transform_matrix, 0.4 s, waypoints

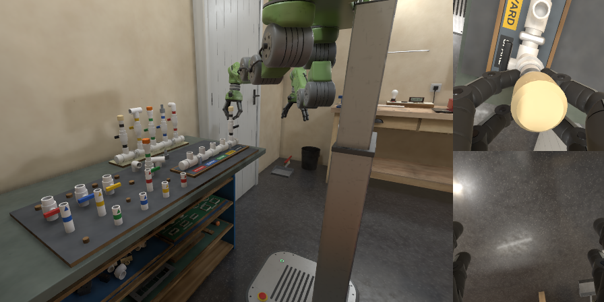R 259 -542 164, 0 -1 -100, 99 -16 0, 126, tips 18 -74 147, 18 74 147, -18 74 147, -18 -74 147. L 515 -225 190, 1 17 -99, 97 24 5, 15, tips 19 17 147, 18 -14 143, -18 -7 143, -18 6 143. Base. Camera -163 874 417, 52 -79 -31, -84 -54 -2
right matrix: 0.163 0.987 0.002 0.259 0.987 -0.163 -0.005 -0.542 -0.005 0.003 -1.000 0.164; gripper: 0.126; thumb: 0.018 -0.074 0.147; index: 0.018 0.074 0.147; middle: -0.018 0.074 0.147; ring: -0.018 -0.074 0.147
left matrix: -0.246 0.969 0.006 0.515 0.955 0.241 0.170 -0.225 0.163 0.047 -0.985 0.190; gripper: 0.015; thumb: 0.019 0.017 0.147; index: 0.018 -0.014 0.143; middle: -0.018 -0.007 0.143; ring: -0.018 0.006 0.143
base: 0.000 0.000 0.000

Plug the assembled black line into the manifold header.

right matrix: 0.163 0.987 -0.001 0.260 0.987 -0.163 -0.005 -0.543 -0.005 0.000 -1.000 0.164
left matrix: -0.246 0.969 0.001 0.512 0.956 0.243 0.166 -0.224 0.161 0.042 -0.986 0.173; gripper: 0.001; thumb: 0.019 0.008 0.144; index: 0.018 -0.007 0.144; middle: -0.018 -0.008 0.144; ring: -0.018 0.008 0.144
